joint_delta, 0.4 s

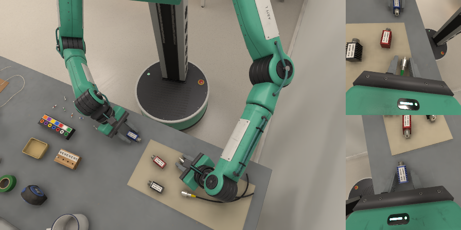R joints 27 15 -41 95 -134 74 -30, 576 8 16, 18 54 -82, 95 -30 1, 40. L joints 52 32 -59 55 103 -91 74, 633 226 16, -35 -62 -70, -87 49 0, 29. Torso joints 712. Base. Camera 769 273 766, -38 -15 -91, -22 97 -7

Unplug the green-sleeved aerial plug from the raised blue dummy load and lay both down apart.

R502501500508500505505500 L502507503514501499509501 B500500500
